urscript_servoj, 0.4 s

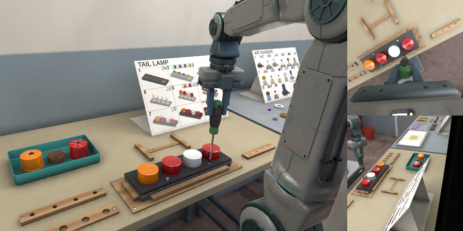R joints 8 -8 -12 114 -2 73 4, 372 -123 1074, 0 -2 -100, -40 -92 1, 31. Torso joints 430. Base. Camera -117 388 1351, 74 -55 -40, -57 -82 6
servoj([0.1417, -0.1312, -0.2017, 1.9916, -0.0427, 1.2737, 0.0772])
rq_move(183)
set_torso([0.430])
set_base([0.000, 0.000, 0.0000])

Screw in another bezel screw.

servoj([0.2239, -0.1277, -0.1320, 2.0032, -0.0287, 1.2629, 1.0242])
rq_move(205)
